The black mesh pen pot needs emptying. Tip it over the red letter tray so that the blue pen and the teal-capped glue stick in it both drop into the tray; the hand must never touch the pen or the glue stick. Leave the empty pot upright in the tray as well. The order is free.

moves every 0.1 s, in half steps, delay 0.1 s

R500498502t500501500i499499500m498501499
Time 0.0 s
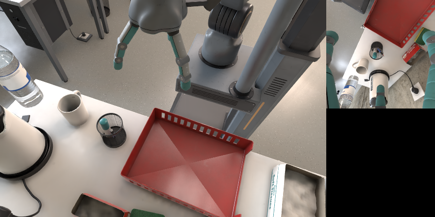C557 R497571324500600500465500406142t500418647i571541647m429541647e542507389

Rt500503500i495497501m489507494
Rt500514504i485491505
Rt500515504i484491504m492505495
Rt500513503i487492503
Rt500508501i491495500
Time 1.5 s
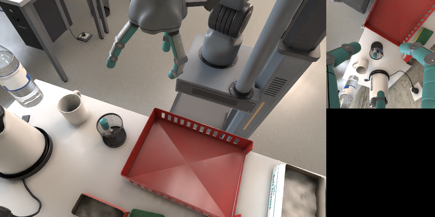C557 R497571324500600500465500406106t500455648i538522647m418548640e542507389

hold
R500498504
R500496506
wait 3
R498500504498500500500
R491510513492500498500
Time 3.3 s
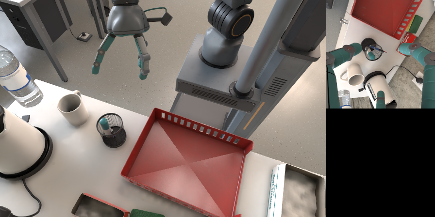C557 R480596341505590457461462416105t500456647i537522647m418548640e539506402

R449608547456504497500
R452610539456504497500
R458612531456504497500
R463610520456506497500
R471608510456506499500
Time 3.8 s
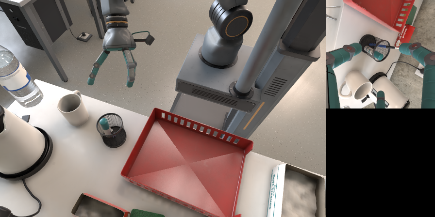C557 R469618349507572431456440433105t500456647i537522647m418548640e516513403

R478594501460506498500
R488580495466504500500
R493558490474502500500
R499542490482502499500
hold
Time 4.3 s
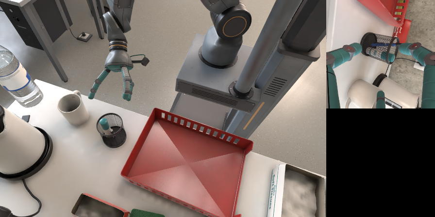C557 R465637349506551414453425453105t500456647i537522647m418548640e490531406

R502510498
R502502500498500500500
hold
hold
hold
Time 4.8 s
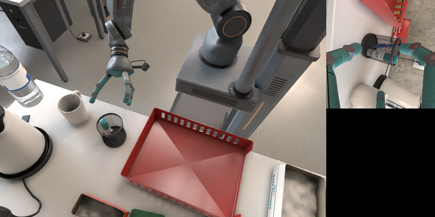C557 R465640348505547412453424456105t500456647i537522647m418548640e486535405

hold
hold
R502496500
hold
hold
R502498500
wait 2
R505510480
R508522459
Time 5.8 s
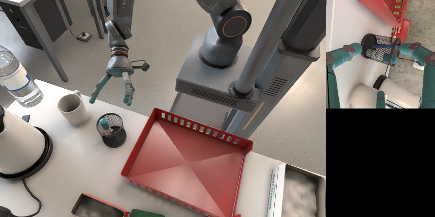C557 R465639347505547412453424456105t500456647i537522647m418548640e486535405

R510532437
R510534427
R510532425
R506526428
R500520436
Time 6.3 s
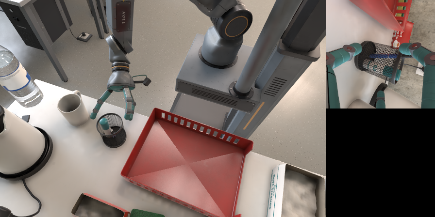C557 R467646334506547412452424456105t500456647i537522647m418548640e484540396

R497512446
R493508458
R492502470
R495500484
R498498494
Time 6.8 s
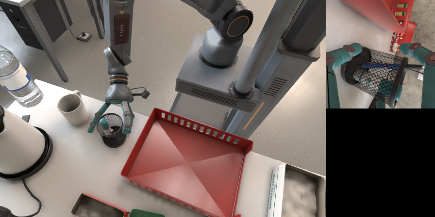C557 R466649324506547412452424456105t500456647i537522647m418548640e483544387

hold
hold
hold
Rt500503500i495497500m515491507
R500498502500498500500
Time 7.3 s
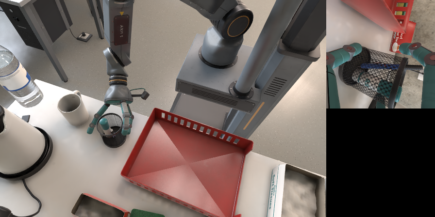C557 R465649323506547412453424456105t500456647i537522647m419547641e483544386

Rt500503500i495497500m512493505
Rt500504500i495497500m506496501
R502498502500498500500t500505500i495497500m504497500
Rt500506500i495497500m503498500
R500498502500498500500t500506500i495497500m504498500
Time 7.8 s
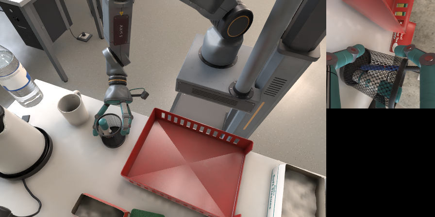C557 R465649324507547412453424456082t500462647i529517647m435537647e483544386

Rt500501500i495497500m501499500
R500496502500498500500i495497499m499500500
Ri495497499
R502498502498496500500t500506498i495497498m507497501
Rt500512497i488493495m517491503
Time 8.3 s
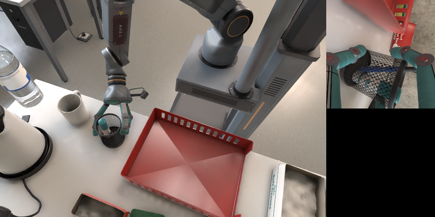C557 R465649324508547412453424455076t500464647i524513647m434537646e483544387

R500498502t500517495i481490491m525486503
R500498502500498502500t500517495i481490491m526485503
Ri484494493m526484503
R500498502500498500500i485497494m525483503
R500498502500498500500i485499494m524483503
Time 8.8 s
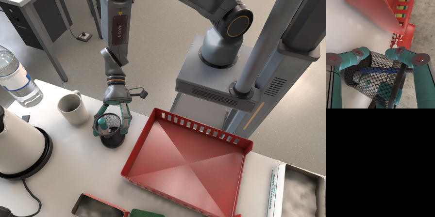C557 R465649324509547412455423454066t500470646i519507644m437537646e483544387

R500496502
R502486502500498500500
R502472502
R504450502i485500494m524483503
R506430502
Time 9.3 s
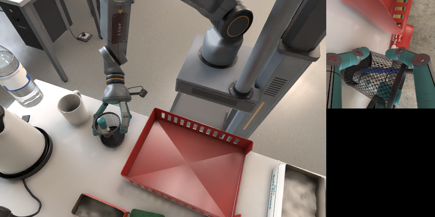C557 R465647324511547412455424454066t500470646i518508644m436536646e483543387

R514416499500496502500
R524408497500492502500
R536412494500488500500t500511495i487502495
R542422493498488500500
R542436493498488500500
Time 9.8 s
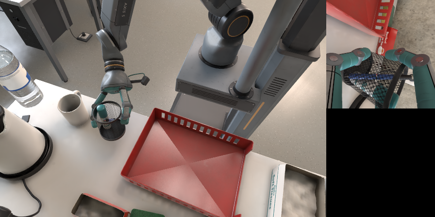C557 R470630323514547413457424452064t500473645i516508644m435535646e494531390

R534452496498490500500
R522468499500492500500t500510496i487502495m526486503
R512484499
hold
hold
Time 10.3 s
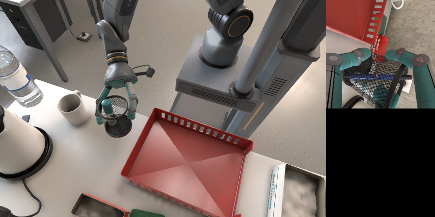C557 R475622322519547414460424449064t500473645i516508644m435535646e501525390

hold
R516496499500500492500t499509496i487503495m525486503
R534494494501500482500
R555490487502498470500
R571488482504498462500
R579486479505496456500t499508497i487504496m525487503
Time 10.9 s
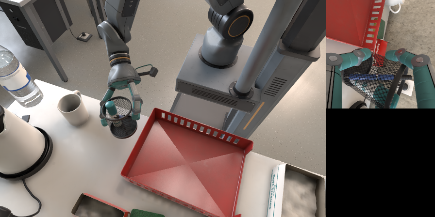C557 R479622321523546414454428449064t500473645i516509644m435536646e501525389

R583488479509496453500
R581488479511496453500
R581488479511494455500
R579488477513494455500
R579490477515494455500
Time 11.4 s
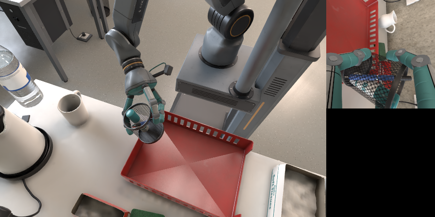C557 R496620316539541418435449444064t500473645i516510644m435536646e504524385

R579492477517494457500t499507498i488502496m525488504
R579494477517494457500
R577498475519492457500
R575502475522492459500t499507497
R573506476524492459500t499507497
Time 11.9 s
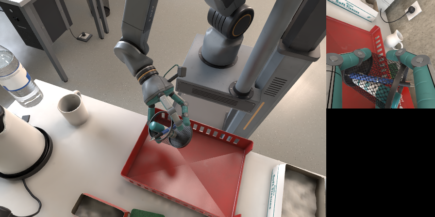C557 R513618311555536424426479436064t500474645i516510645m435537646e507525378

R571508476524492461500t499507497
R565512478526494460500t499506497
R555514479526496462500t499506497
R541514484528500462500t499506497
R529516486528504462500t499506498
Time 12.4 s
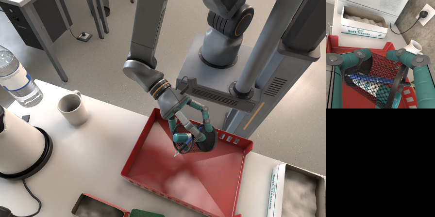C557 R527621306568531433428512432064t500474644i516510645m435537646e508529369

R515516489530506462500t499506498i487502495
R506518492530510462500t499506498
R498518492530510464500t499506498m524487503
R494520494530512464500t499506498
R492520496528512464500t499506498
